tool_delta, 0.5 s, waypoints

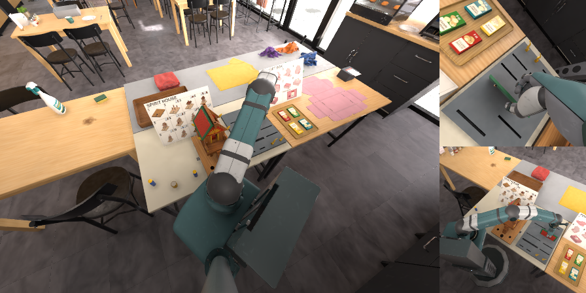R 270 722 771, -30 80 52, 40 60 -69, 14, tips 16 45 122, 23 73 97, 5 75 102. Base. Head -51 58. Camera 864, 0 85 53, 100 0 0

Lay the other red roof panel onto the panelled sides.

R500525544501500499499t500500501i500500500m500500500 B500500500 E500500
